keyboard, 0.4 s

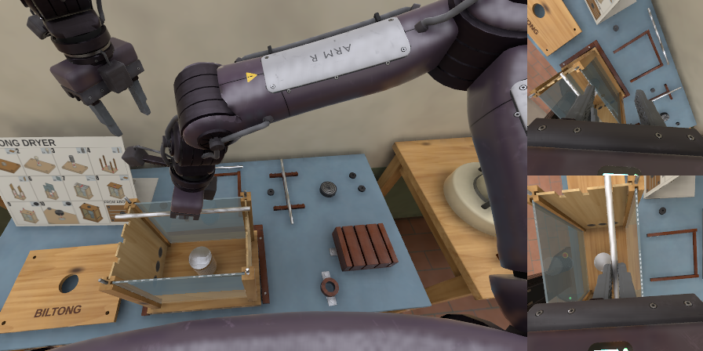R -161 437 227, -34 94 -3, -7 1 100, 9. L -252 300 350, 0 100 0, 51 0 86, 59. Base. Head -4 54. Camera 744, 0 81 58, 100 0 0

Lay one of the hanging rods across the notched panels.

R> f12 x9
